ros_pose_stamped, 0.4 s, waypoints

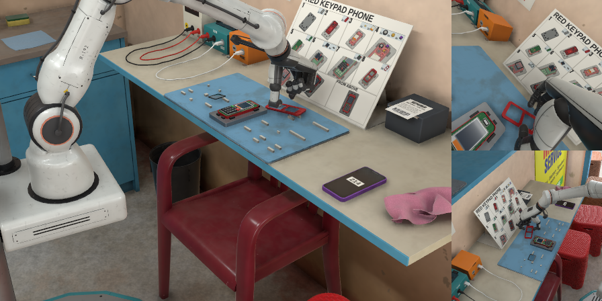R 721 50 31, -2 -2 -100, 90 44 -2, 29, tips 23 31 156, 23 102 157, 9 62 105, -14 57 93, -31 55 84. Base. Camera -131 -1332 791, 37 79 -49, 90 -44 -2
pose: {position: {x: 0.7211, y: 0.0501, z: 0.0309}, orientation: {x: -0.527, y: -0.850, z: 0.011, w: 0.002}}
gripper: {position: 0.0292}
thumb: {thumb_x: 0.0232, thumb_y: 0.0313, thumb_z: 0.1556}
index: {index_x: 0.0233, index_y: 0.1017, index_z: 0.1570}
middle: {middle_x: 0.0088, middle_y: 0.0617, middle_z: 0.1054}
ring: {ring_x: -0.0140, ring_y: 0.0569, ring_z: 0.0935}
little: {little_x: -0.0305, little_y: 0.0554, little_z: 0.0841}
base: {forward: 0.0000, left: 0.0000, turn_left: 0.000}

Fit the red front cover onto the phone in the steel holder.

pose: {position: {x: 0.7211, y: 0.0502, z: 0.0102}, orientation: {x: -0.529, y: -0.849, z: 0.009, w: 0.002}}
gripper: {position: 0.0288}
thumb: {thumb_x: 0.0229, thumb_y: 0.0313, thumb_z: 0.1557}
index: {index_x: 0.0234, index_y: 0.1018, index_z: 0.1569}
middle: {middle_x: 0.0088, middle_y: 0.0617, middle_z: 0.1055}
ring: {ring_x: -0.0142, ring_y: 0.0575, ring_z: 0.0933}
little: {little_x: -0.0302, little_y: 0.0554, little_z: 0.0841}
base: {forward: -0.0001, left: -0.0002, turn_left: 0.000}
